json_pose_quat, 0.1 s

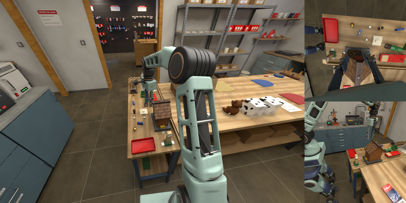R 595 93 267, 1 0 -100, 91 41 1, 50. Base. Camera 6 127 738, 78 -8 -62, -10 -100 0
{"arm": {"position": [0.595, 0.093, 0.267], "rotation": [0.002, 0.545, 0.838, 0.004], "gripper": 0.050}, "base": [0.000, 0.000, 0.000]}

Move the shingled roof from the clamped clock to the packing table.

{"arm": {"position": [0.607, 0.054, 0.298], "rotation": [-0.001, 0.583, 0.812, 0.000]}}
